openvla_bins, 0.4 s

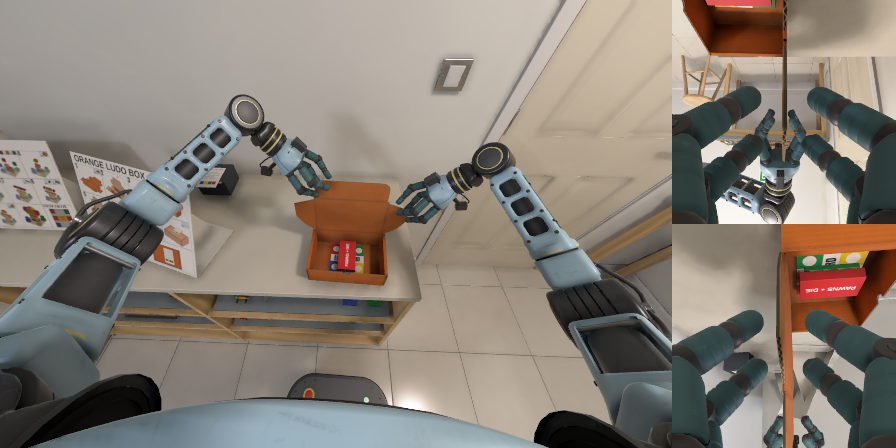R 190 -40 614, -63 41 66, -15 77 -62, 25, tips 19 -20 131, 19 21 131, -19 21 131, -19 -20 131. L -39 -103 571, 67 51 54, 8 -77 63, 28, tips 19 22 131, 19 -22 131, -19 -22 131, -19 21 131. Base. Head 4 52. Camera 1447, 0 -62 -79

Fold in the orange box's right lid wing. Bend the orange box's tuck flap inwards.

124 131 132 127 129 129 19 128 134 128 128 123 128 128 123 128 128 134 128 132 131 132 129 127 127 36 128 124 128 128 132 128 128 132 128 128 123 128 128 128 128 128 128
